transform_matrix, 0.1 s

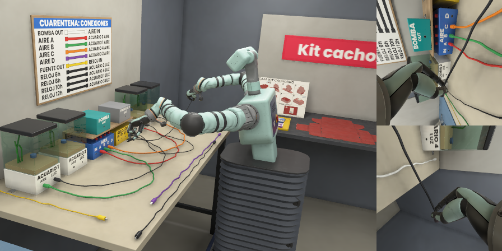R 544 -442 961, 1 -70 -71, 100 1 0, 0, tips 13 32 104, 13 48 104, 6 37 56. L 540 425 962, 0 70 -71, -100 0 -1, 0, tips 13 -31 104, 14 -47 105, 6 -37 56. Base. Camera -149 1735 1501, 30 -91 -30, -94 -33 7
right matrix: -0.005 1.000 0.010 0.544 0.710 0.011 -0.704 -0.442 -0.704 0.004 -0.710 0.961; gripper: 0.000; thumb: 0.013 0.032 0.104; index: 0.013 0.048 0.104; middle: 0.006 0.037 0.056
left matrix: 0.005 -1.000 0.002 0.540 -0.711 -0.003 0.703 0.425 -0.703 -0.005 -0.711 0.962; gripper: 0.000; thumb: 0.013 -0.031 0.104; index: 0.014 -0.047 0.105; middle: 0.006 -0.037 0.056
base: 0.000 0.000 0.000

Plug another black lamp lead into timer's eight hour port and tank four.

right matrix: -0.006 1.000 0.011 0.558 0.711 0.012 -0.703 -0.445 -0.703 0.004 -0.711 0.943; thumb: 0.013 0.035 0.104; index: 0.014 0.046 0.104
left matrix: 0.006 -1.000 0.002 0.552 -0.710 -0.003 0.704 0.386 -0.704 -0.006 -0.710 0.949; thumb: 0.013 -0.033 0.103; index: 0.014 -0.044 0.104; middle: 0.005 -0.037 0.056
